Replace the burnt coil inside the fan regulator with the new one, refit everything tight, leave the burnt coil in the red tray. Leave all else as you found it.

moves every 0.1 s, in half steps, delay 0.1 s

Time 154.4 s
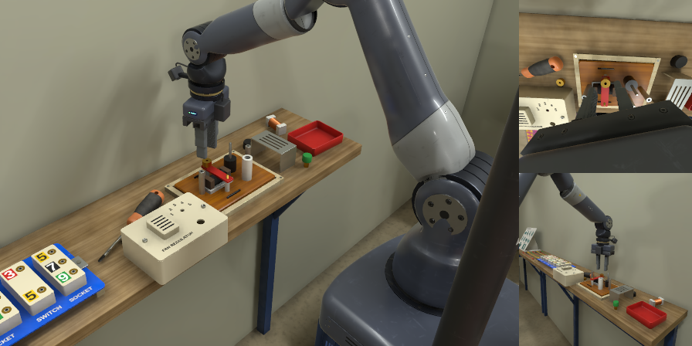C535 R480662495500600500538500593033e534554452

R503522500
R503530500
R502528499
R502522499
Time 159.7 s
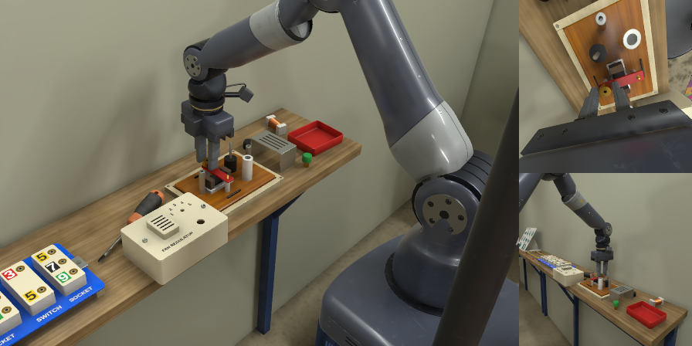C535 R480670495500600500561500421027e532557454

R502498499500620500500
R502500499499620498500
R502498499498618501500
R503498500498622501500
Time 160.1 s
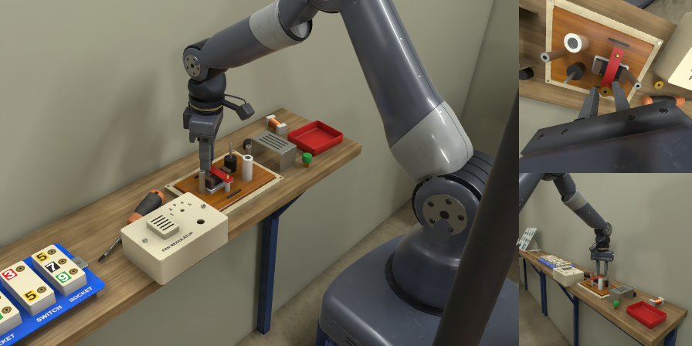C535 R480670495500600500476500403027e532557454

R503498500498620501500
R503500500498620501500
R502498499498622501500
R502498499498622501500
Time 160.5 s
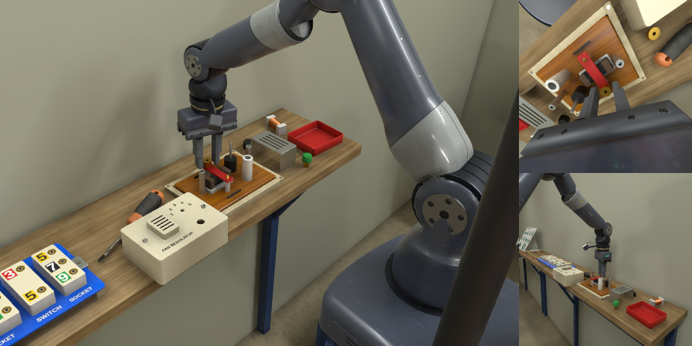C535 R480670495500600500415500448027e532557454

R502498499500620500500
R503498500499618498500
R502498499498620501500
R502500499498620501500
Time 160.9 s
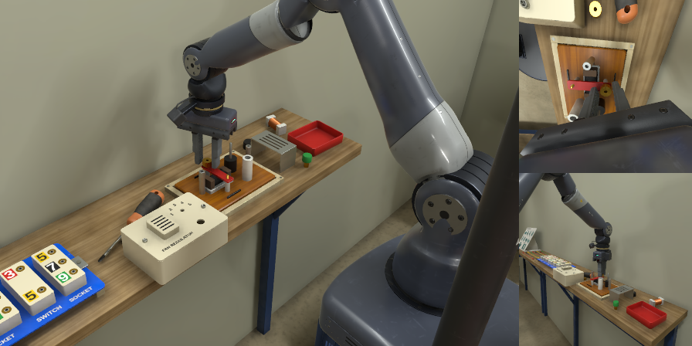C535 R480670495500600500411500545027e532557454

R502498499498620501500
R503498500498620501500
R503498500500620500500
R503500500500612500473
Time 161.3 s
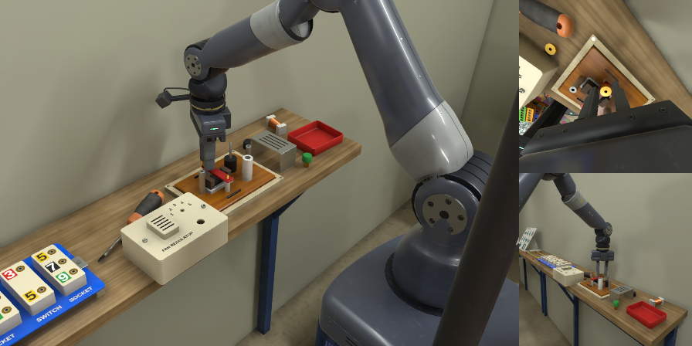C535 R480670495500600500479500598027e532557454

R502498499500570500500
R502498499500526500500
hold
hold
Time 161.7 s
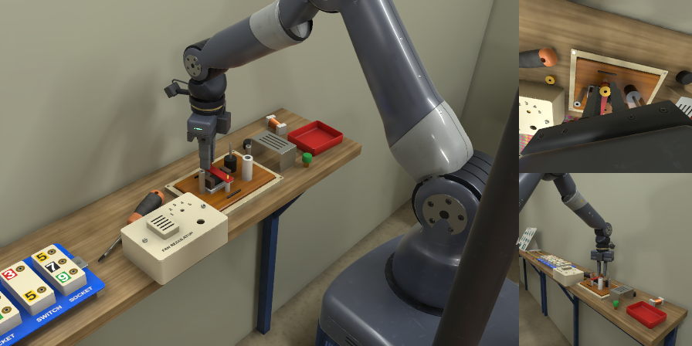C535 R480670495500600500522500598019e532557454

hold
R502498499500450500500
R502498499500400500500
R502498499500380500500
R502498499500380500500
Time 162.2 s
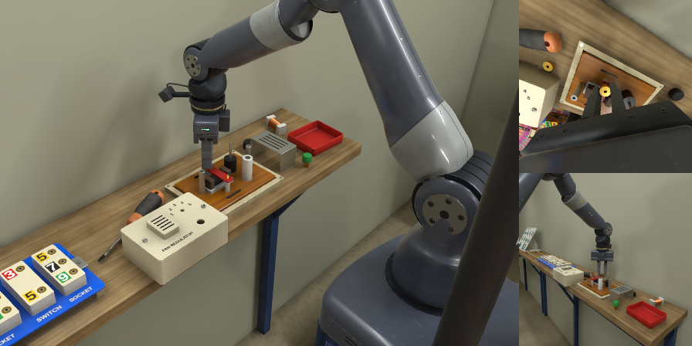C535 R480670495500600500486500599019e532557454

R502498499501378502500
R502498499503380500500
R502498499503380500500
R502498499501380502500
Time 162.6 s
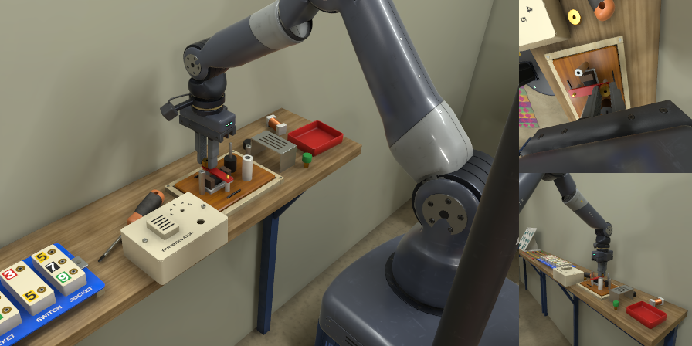C535 R480670495500600500414500551019e532557454

R502498499501378502500
R502498499501380502500
R502498499501380502500
R502498499501378502500
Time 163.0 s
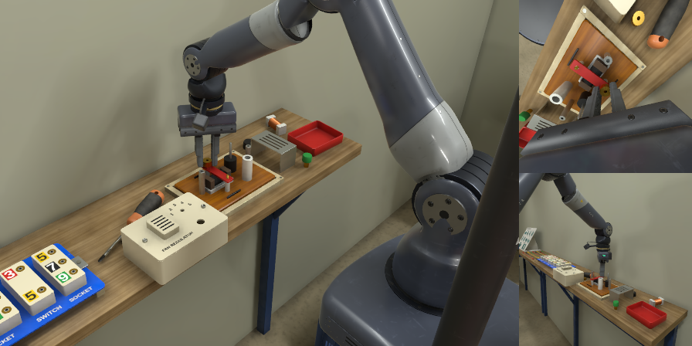C535 R480670495500600500403500476019e532557454

R502498499501380502500
R503498500503380500500
R503498500503380500500
R503498500503378500500
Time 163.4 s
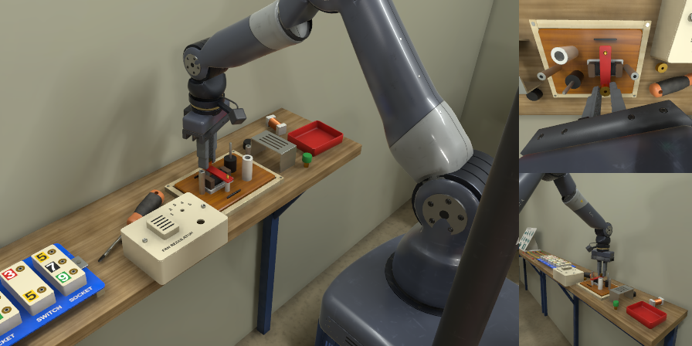C535 R480670495500600500458500409019e532557454

R503498500503380500500
R503498500503378500500
R503498500503380500500
R503498500503380500500
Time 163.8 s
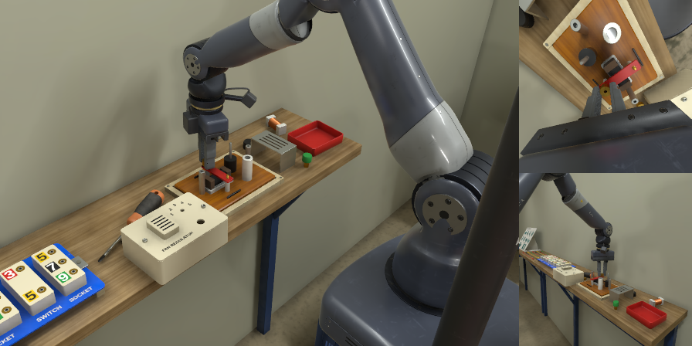C535 R480670495500600499555500417019e532557454

R503498500503380500500
R503498500503380500500
R503498500501378502500
R503498500501386502510
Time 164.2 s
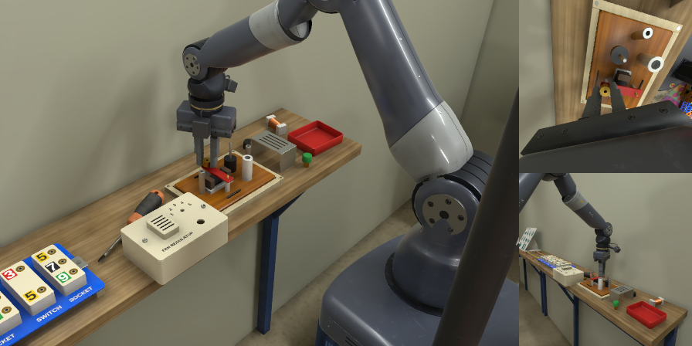C535 R480670495501600500600499490019e532557454

R503498500501428502509
R503498500501474502500
hold
R502498499
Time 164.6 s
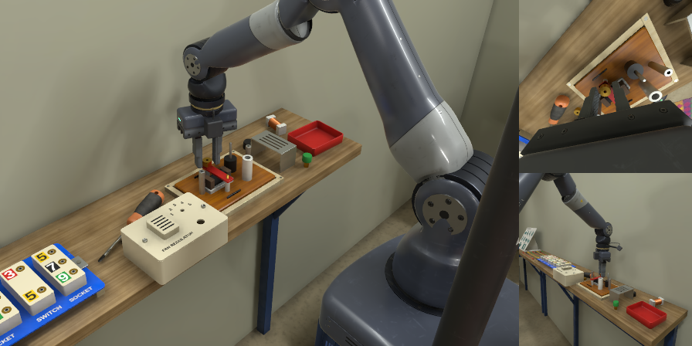C535 R480670495500600500590500544028e532557454

hold
hold
R502498499500550500500
R502498499498600501500
R502498499498620501500
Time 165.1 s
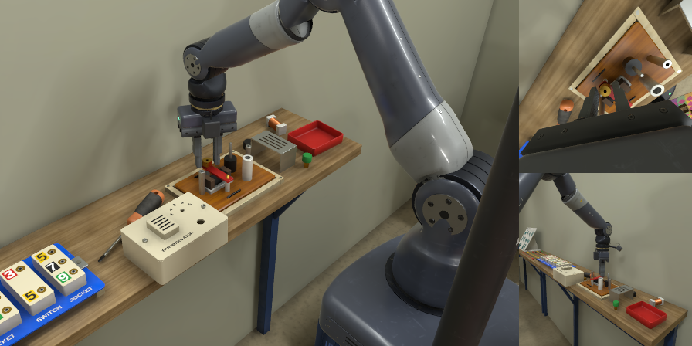C535 R480670495500600500595500531028e532557454

R503500500500620500500
R503500500500622500500
R503498500498620501500
R503498500498622501500
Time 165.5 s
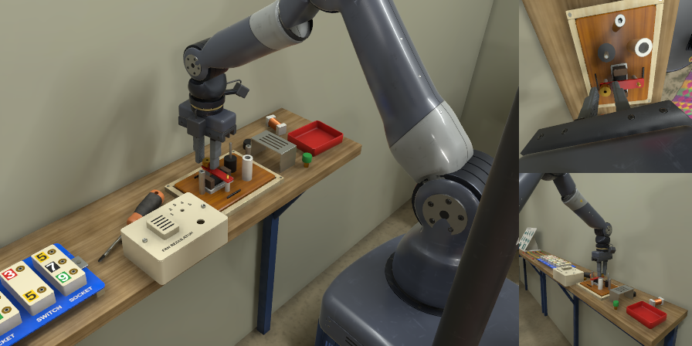C535 R480670495500600501577500436028e532557454

R502498499497620500500
R502500499497622500500
R502498499500620500500
R503498500500622500500
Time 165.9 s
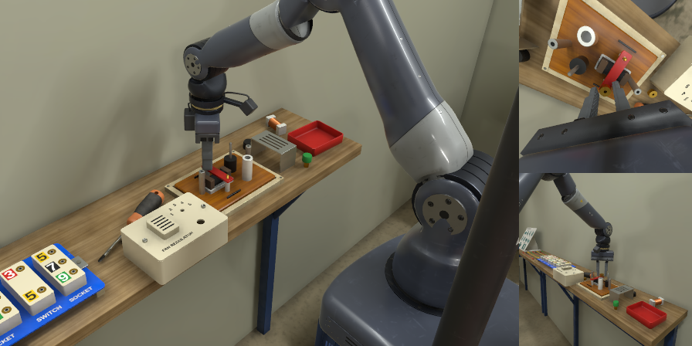C535 R480670495500600500498500400028e532557454

R502498499498620501500
R503500500498618501500
R503498500498620501500
R502498499498622501500
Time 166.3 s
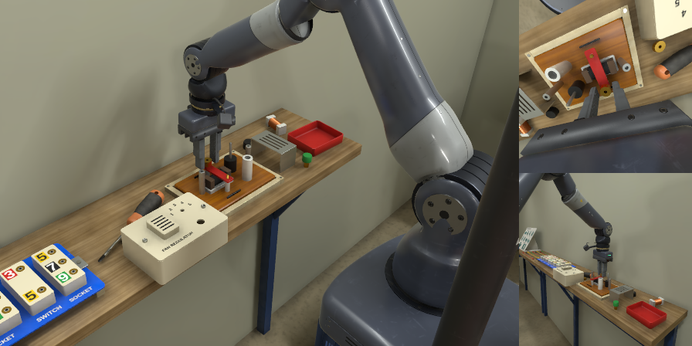C535 R480670495500600500421500439028e532557454

R502498499498620501500
R502500499497622500500
R503498500497620500500
R503498500500620500500
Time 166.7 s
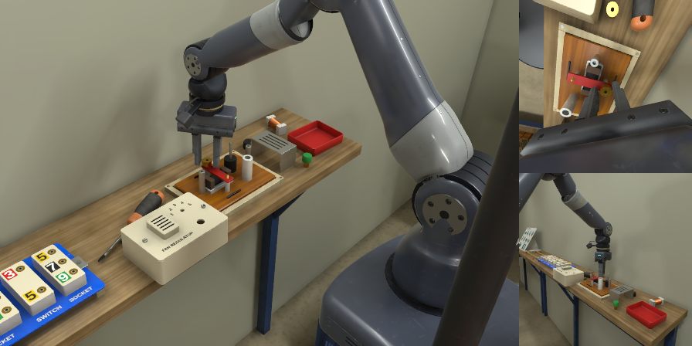C535 R480670495500600500403500524028e532557454

R502498499500618500500
R502498499498620501500
R503498500498620501500
R503498500500622500500
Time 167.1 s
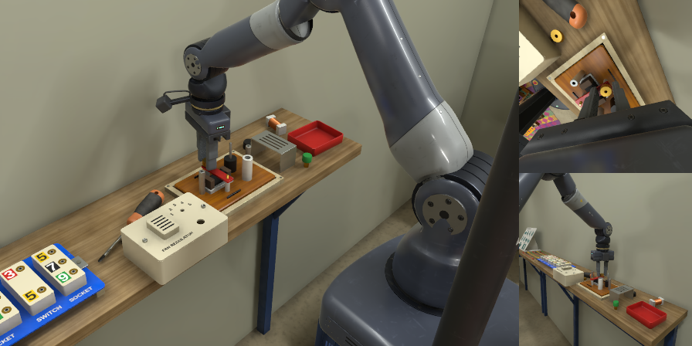C535 R480670495500600500448500585028e532557454

R502500499500610500472
R502498499500572500500
hold
hold
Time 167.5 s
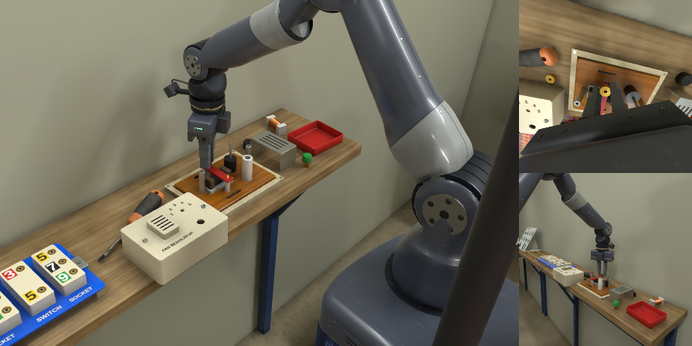C535 R480670495500600501522499598018e532557454

hold
hold
R502498499500450500500
R502498499500400500500
R502498499500380500500
